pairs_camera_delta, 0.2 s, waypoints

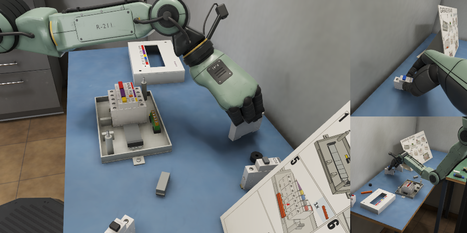R 160 -9 627, 40 55 73, 49 55 -68, 2, tips 19 41 148, 21 71 150, 8 52 83, -13 49 74. Base. Camera 451, 3 -79 -61

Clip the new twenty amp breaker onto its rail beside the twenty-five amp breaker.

position x=-17 y=+0 z=-1 rotation rx=+0.6 ry=-9.8 rz=-7.7 grip=-2 thumb thumb_x=+2 thumb_y=+14 thumb_z=-4 index index_x=+2 index_y=-13 index_z=-4 middle middle_x=+0 middle_y=+0 middle_z=-3 ring ring_x=+0 ring_y=+0 ring_z=-2 | base forward=+0 left=+0 turn_left=+0.0
